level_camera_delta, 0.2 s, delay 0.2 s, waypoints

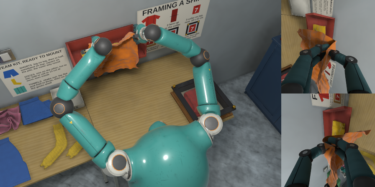R -18 867 1002, -32 64 70, 28 77 -58, 0, tips 0 -2 141, 12 8 145, -12 7 145. L -213 872 919, -30 65 70, -28 -76 59, 0, tips 0 3 142, 12 -4 144, -12 -4 144. Base. Camera 1491, 1 81 59, 100 -1 0

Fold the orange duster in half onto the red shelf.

R500498500500500500500t500515492i500484492m500485493 L499493500500500501500t500485491i500514493m500513494 B500500500
